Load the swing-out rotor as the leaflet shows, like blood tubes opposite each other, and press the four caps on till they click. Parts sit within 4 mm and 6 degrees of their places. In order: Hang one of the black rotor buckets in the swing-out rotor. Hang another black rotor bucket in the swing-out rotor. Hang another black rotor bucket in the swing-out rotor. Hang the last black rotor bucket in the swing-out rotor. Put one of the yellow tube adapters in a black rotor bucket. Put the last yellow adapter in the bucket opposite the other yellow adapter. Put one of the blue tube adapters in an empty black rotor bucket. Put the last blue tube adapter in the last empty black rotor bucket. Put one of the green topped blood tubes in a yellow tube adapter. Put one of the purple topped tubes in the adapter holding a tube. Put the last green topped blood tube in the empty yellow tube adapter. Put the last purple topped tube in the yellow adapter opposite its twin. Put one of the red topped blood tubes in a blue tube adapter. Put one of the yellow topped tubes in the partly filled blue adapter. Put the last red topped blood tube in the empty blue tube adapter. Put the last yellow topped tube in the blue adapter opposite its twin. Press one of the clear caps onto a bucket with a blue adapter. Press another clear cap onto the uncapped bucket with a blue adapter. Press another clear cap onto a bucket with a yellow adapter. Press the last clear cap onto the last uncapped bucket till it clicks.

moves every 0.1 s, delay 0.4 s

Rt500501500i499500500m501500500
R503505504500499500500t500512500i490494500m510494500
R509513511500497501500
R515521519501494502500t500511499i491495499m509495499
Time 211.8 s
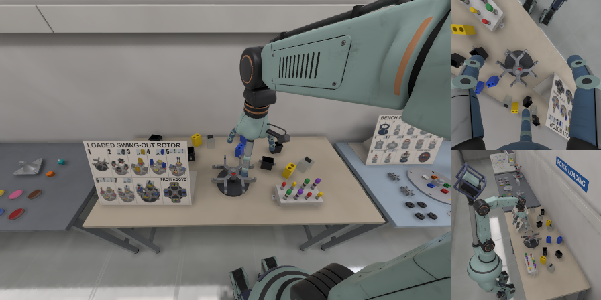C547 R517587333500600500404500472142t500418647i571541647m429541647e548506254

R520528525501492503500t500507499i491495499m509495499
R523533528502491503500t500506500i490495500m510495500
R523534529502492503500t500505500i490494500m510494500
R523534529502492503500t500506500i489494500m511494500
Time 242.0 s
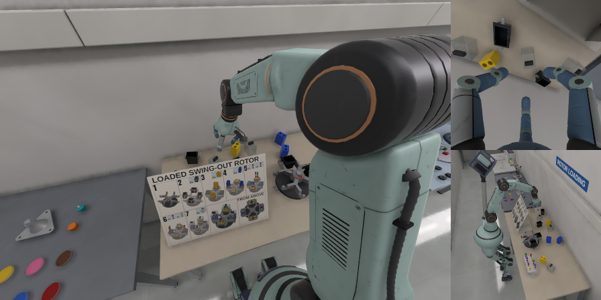C547 R492614373484598514404489473068t500458646i536521647m464521646e533518290

R470519512501483500500
R471519512501483500500
R470519512500482500500
R470519512500482500500
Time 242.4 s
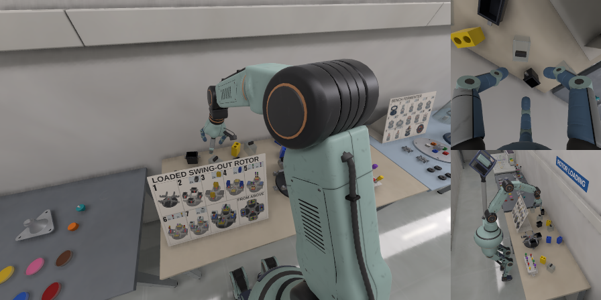C547 R479623378482598510415489449068t500458646i536521647m464521646e526527300

R470520512501482500500
R471520512501483500500
R472520512500484500500
R475520511500485500500
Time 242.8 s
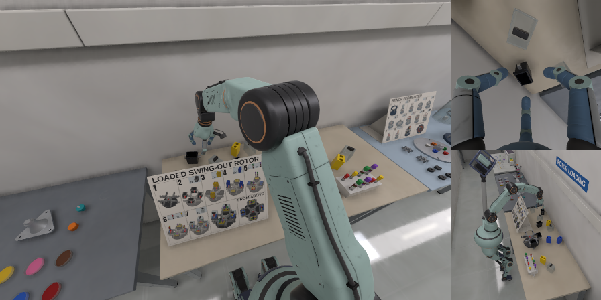C547 R466631383481598504432490428068t500458646i536521647m464521646e518538309

R481519508501490500500
R487516505501495501500
R494511502
R499508501
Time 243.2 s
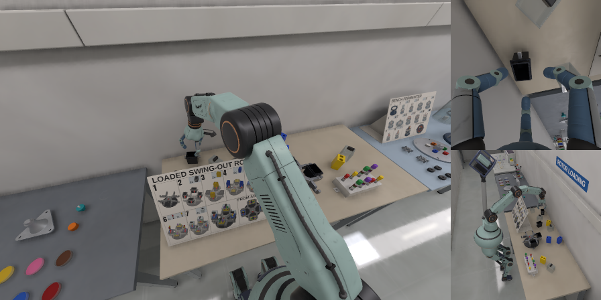C547 R453640387481598499452490413068t500458646i536521647m464521646e509554317

R500504500500500500500
hold
R500500500
hold
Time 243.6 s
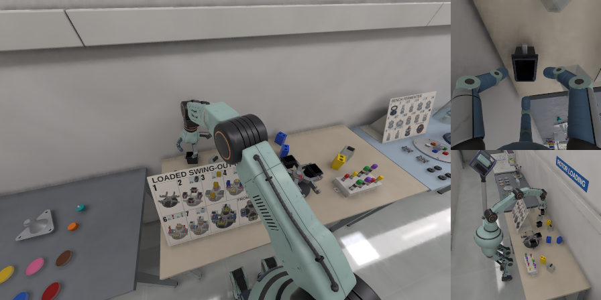C547 R450645389481598499456490411068t500458646i536521647m464521646e507559319

hold
R498504501
R497509501
R498518501500499500500
R500523500t500505500i496498500m504498500
R500518500
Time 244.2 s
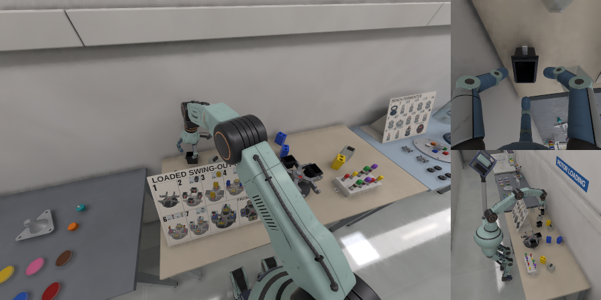C547 R449646389481598499456490411068t500458646i536521647m464521646e507560319

R500510500i496498500m504498500
R500504500t500504500i496498500m504498500
R500501500t500505500i496498500m504498500
Ri496497500m504498500
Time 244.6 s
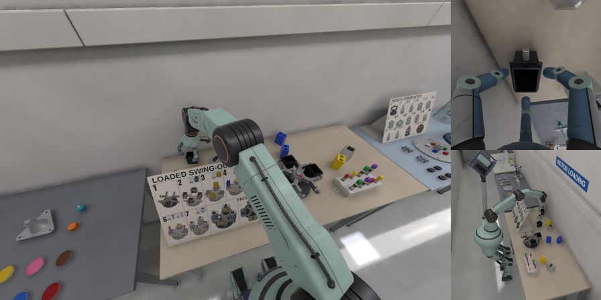C547 R449654389481598499457490410062t500461646i534520647m466520646e506564321

Rt500504500i496497500m504498500
R500500500t500499500i496497500m503498500
Ri499500500m504498500
Rt500503499i496498498m502498499
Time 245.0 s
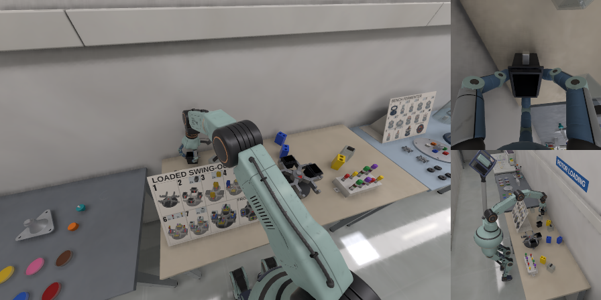C547 R449655389481598499457490410053t500466646i530517647m470518646e506565321

Rt500507498i492496497m506496498
hold
Rm506497498
hold
hold
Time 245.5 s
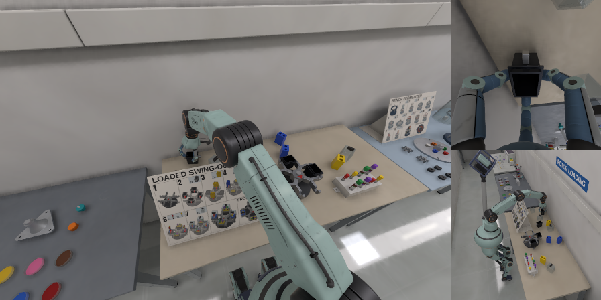C547 R449655389481598499457490410049t500466646i528516646m473516646e506565321

R500487500
R501473500
R506461499
R514456497500501500500
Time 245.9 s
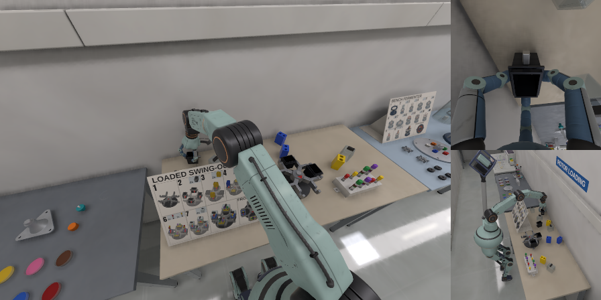C547 R449656389481598499457490410047t500468646i527516646m473516646e506565321

R525458495500505500500
R536465493500509500500
R544477492500512500500
R549485491499515499500
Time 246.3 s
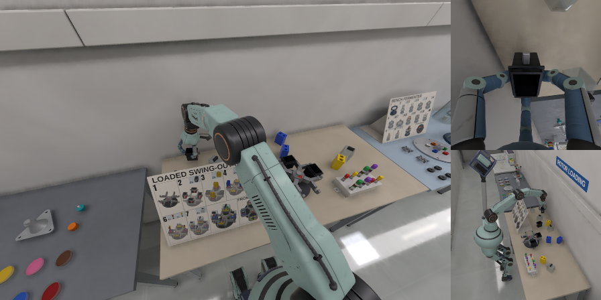C547 R451643389481598499457491410047t500468646i527516646m473515646e509556318

R551491490499517499500m506498498
R551494490500517500500
R551495490500517500500
R551495491499517499500
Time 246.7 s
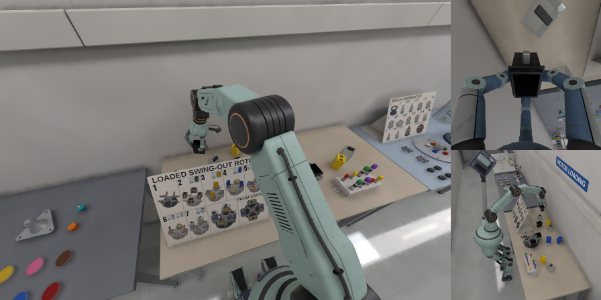C547 R468630386480598503443491418047t500468646i527516646m473515646e520538311

R551495491499517499500
R551495490500517499500
R551495490500517499500
R551495491499517499500
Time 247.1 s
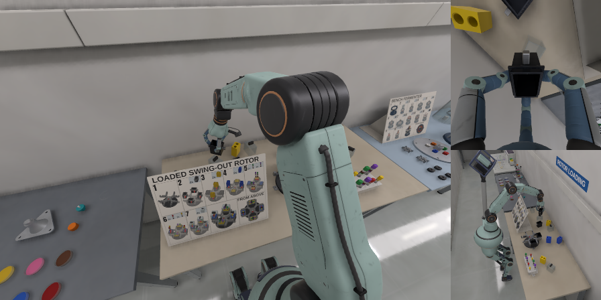C547 R490627382481598508424490436047t500468646i527516646m474516645e531527303

R551495491499517500500
R551496490500517500500
R551496490500517499500
R550496488500517499500m505499499
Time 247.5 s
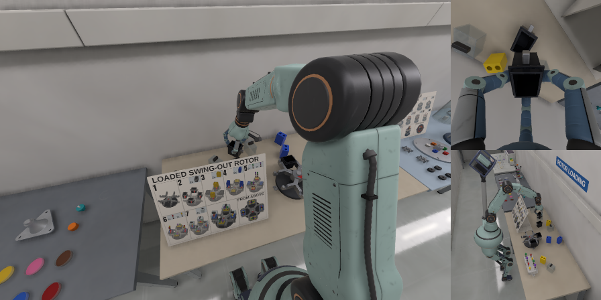C547 R513625378484598512410490458047t500468646i527516646m474516645e539520296

R547497482500517499500
R544499475499517499500
R537502468499516499500
R530504462500516499500
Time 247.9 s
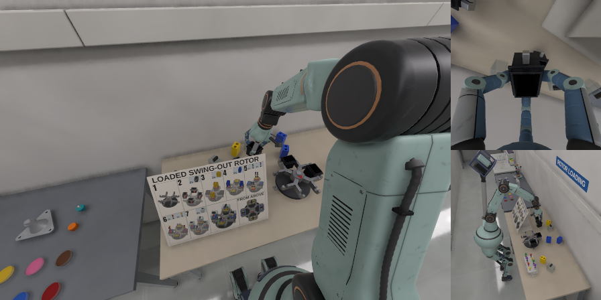C547 R536623374487598516402490483047t500468646i527516646m474516645e546516289

R522505463500514500500
R518507468499512500500
R514509477499508499500
R509511484
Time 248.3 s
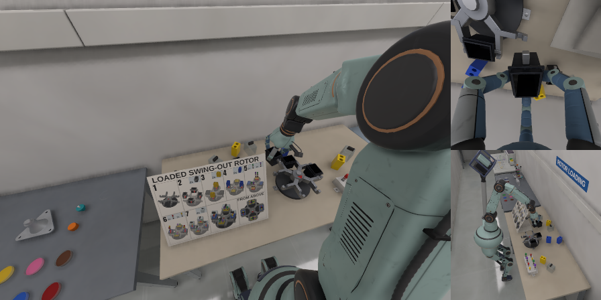C547 R554624363492598518401490508047t500468646i527516646m474517646e549511279

R504510492
R501508497
R500504500
R500501500
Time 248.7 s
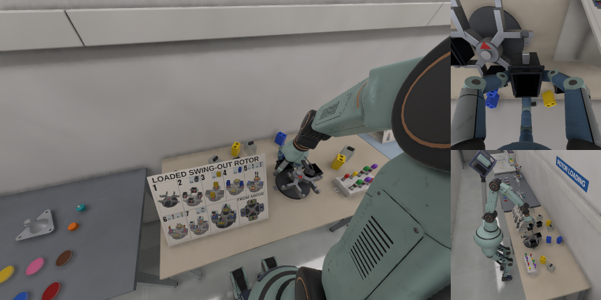C547 R562627350495598519403490523047t500468646i527516646m474517646e549509274

hold
hold
hold
R500503502500501501500
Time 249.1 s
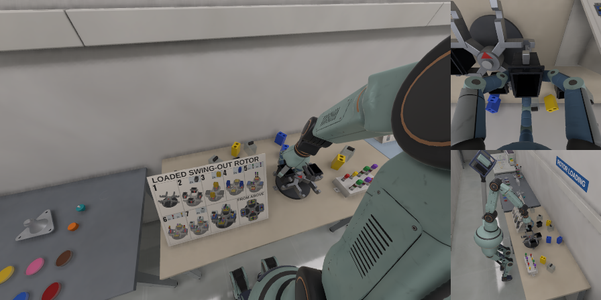C547 R562630349495598519403491523047t500468646i527516646m474517646e549510275

R501508502501501503500
R501515501
R500520500
R499522500
R500522500
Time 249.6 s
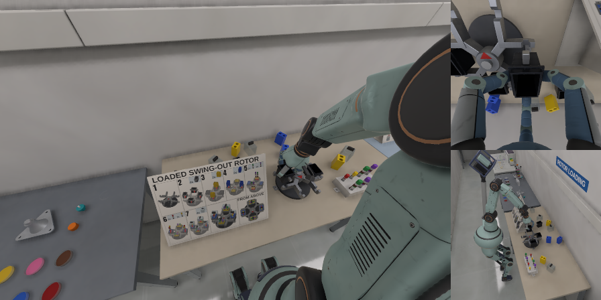C547 R562632349493598519404488524047t500468646i527516646m474517646e550510276

R501519500
R500513500
R500508500
R500506500
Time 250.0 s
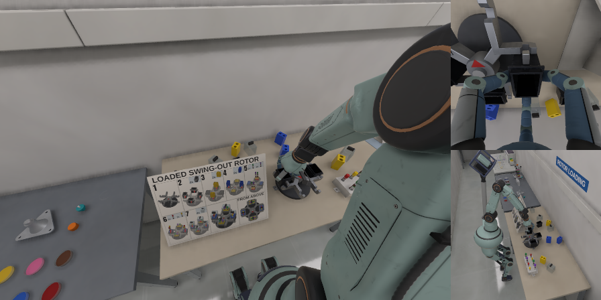C547 R562641349493598520404488524047t500468646i527516646m474517646e551513283

Ri493497498m505497498
hold
hold
Rt500502500i497498500m503499500
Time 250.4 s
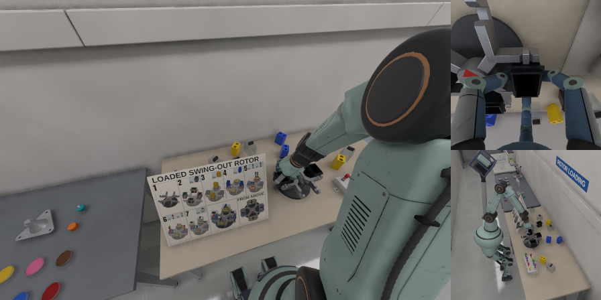C547 R563646349493598520404488524047t500469646i527516646m474517646e552515287

R500500500t500499500i500499500m500501500
Rt500498500i502501500m498501500
Rt500496500i504502500m496502500
Rt500492500i507503500m493504500
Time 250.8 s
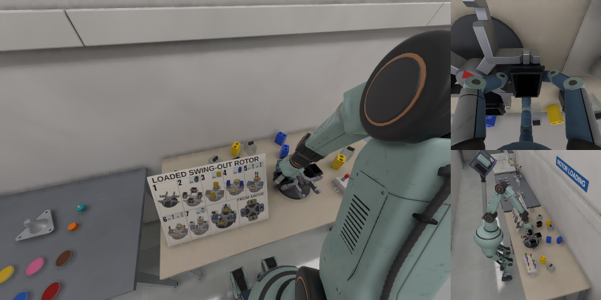C547 R562646349493598520404488524047t500469646i527517646m474516646e552515287

Ri507503500m493503500
hold
Rt500498501m497501501
hold
hold
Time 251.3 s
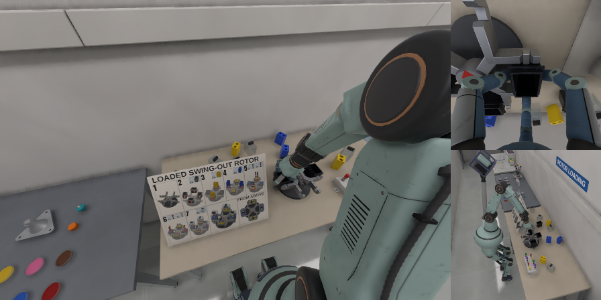C547 R562646349493598520404488524058t500462646i532519646m469519646e552515287

R500488500500502500500t500499500i501500500m499500500
R500475500500504500500
R500470499500509500500
R500471499499516500500
R499471500499518500500
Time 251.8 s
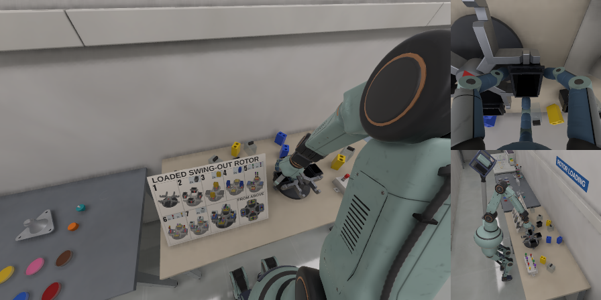C547 R562646349493598520404488524066t500459647i535521646m465521647e552514285

R499470500500518501500
R499471500500518501500
R500471500500519500500
R500471500500519500500
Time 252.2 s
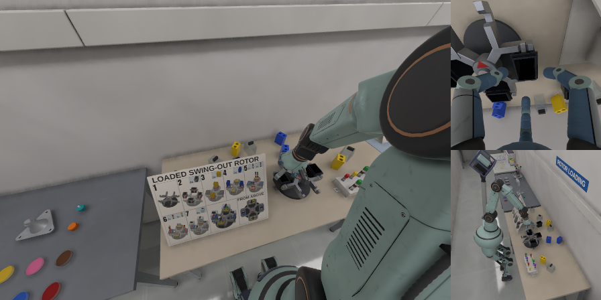C547 R563632349496598521410488541068t500458647i536521646m464521647e549510275

R499470501500519500500
R499470501499518500500
R499470501499518501500
R496471502500519501500
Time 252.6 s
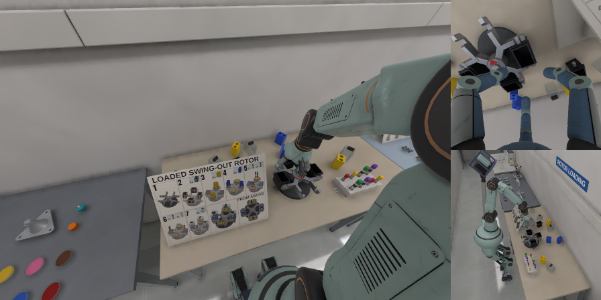C547 R563619349502598521425487565068t500458647i536521646m464521647e547507265

R492472504500519500500
R488474507500519500500
R485478510500518500500
R481483512499518501500
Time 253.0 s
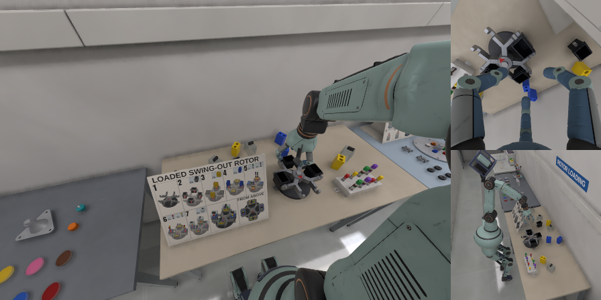C547 R562606350507598519446487583068t500458647i536521646m464521647e546506259

R477487513499519501500
R475491515500519500500
R474496515500519500500
R474499515500519501500
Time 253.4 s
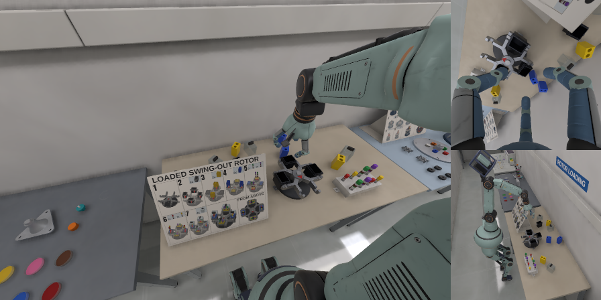C547 R557595353513598517472487595068t500458647i536521646m464521647e546506261

R474501515500518501500
R474502515500518501500
R474503515500518501500
R474504515500518501500
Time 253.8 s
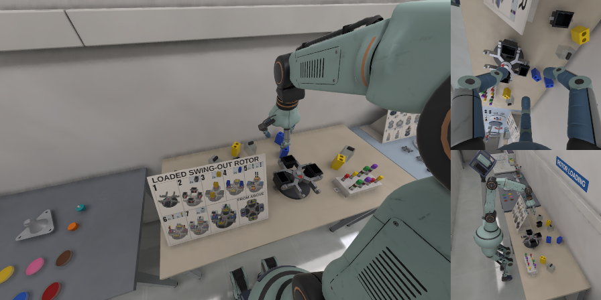C547 R545592359517598512500488599068t500458647i536521646m464521647e545508269

R475505515500518500500
R475508515500519500500
R476511514500518501500
R478515513500518501500
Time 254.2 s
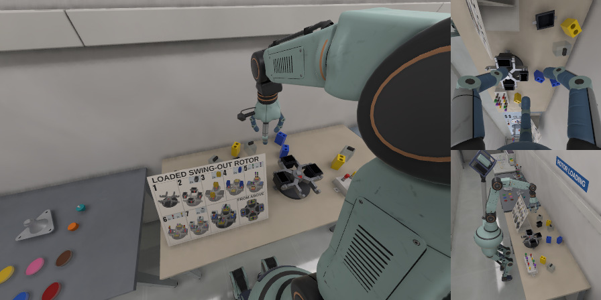C547 R534593365518598507528488595068t500458647i536521646m464521647e541512280

R481519512500518501500
R484523509500518501500
R488525507500519500500
R492528505500519500500
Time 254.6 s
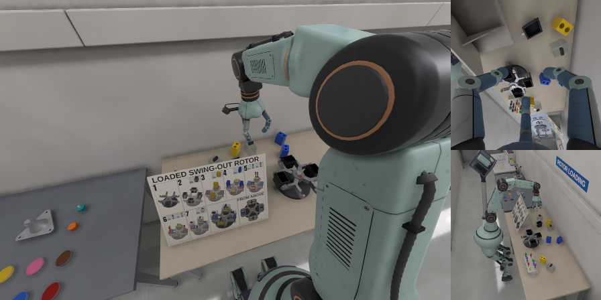C547 R523597371519598501554489584068t500458647i536521646m464521647e536518291

R496529504500518501500
R499530502500518501500
R500529501500518501500
R500529500500518500500
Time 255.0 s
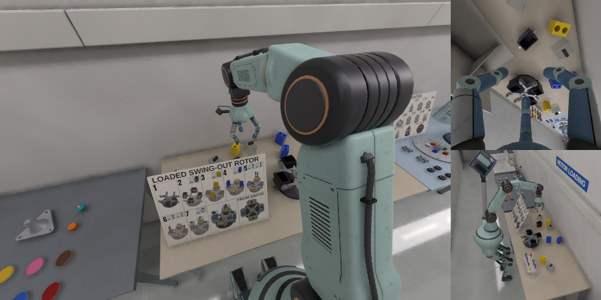C547 R516607375519598495576489565068t500458647i536521646m464521647e532524299

R500530500500519500500
R500531500500519501500
R501530500500518501500
R501529500500518500500
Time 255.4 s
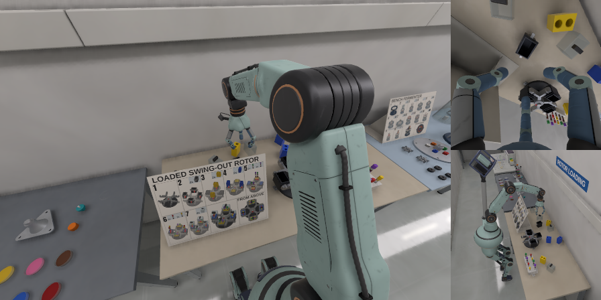C547 R516620376516598489591490541068t500458647i536521646m464521647e531529305

R500529501500517500500
R500527500500513501500
R500524500500508501500
R500517500
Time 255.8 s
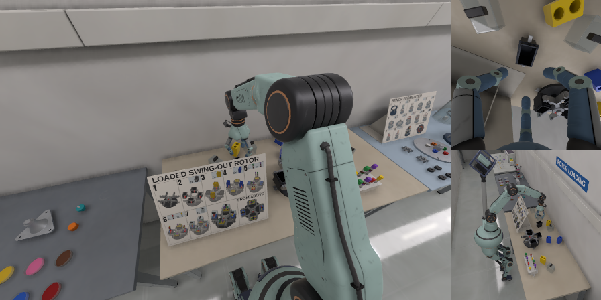C547 R516634375512598485599490514068t500458647i536521646m464521647e531534311

R500509500
R500504500
R500502500
hold
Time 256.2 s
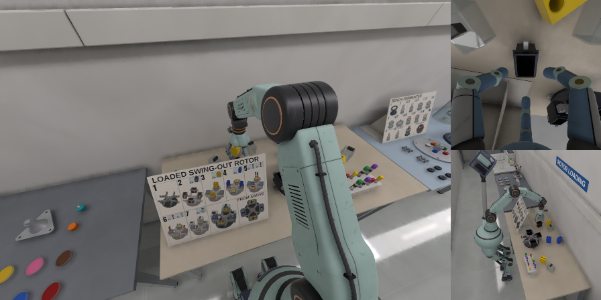C547 R516645375509598483600491497068t500458647i536521646m464521647e531538315

hold
hold
R500504500
R499509501500500499500
